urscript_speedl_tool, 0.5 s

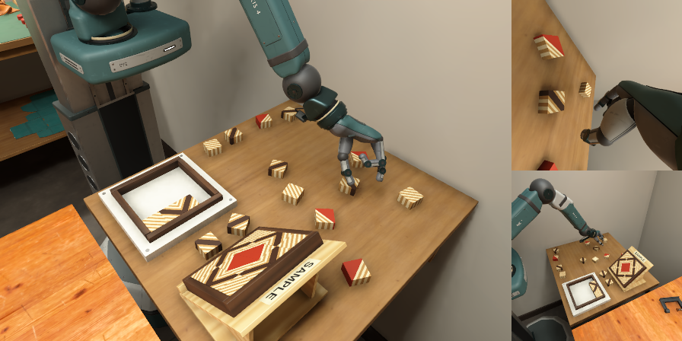R 230 495 533, 14 82 -56, 99 -8 13, 29, tips 15 16 124, 15 77 126, 6 43 74. Base. Camera 575, 0 67 75, 100 0 0

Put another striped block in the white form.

speedl(in_tool([0.015, 0.193, 0.045, -0.08, -0.14, -0.33]), a=5)
rq_move(178)
set_thumb([0.000, 0.000, 0.000])
set_index([0.000, 0.000, 0.000])
set_middle([0.000, 0.000, 0.000])
set_base([0.000, 0.000, 0.000])
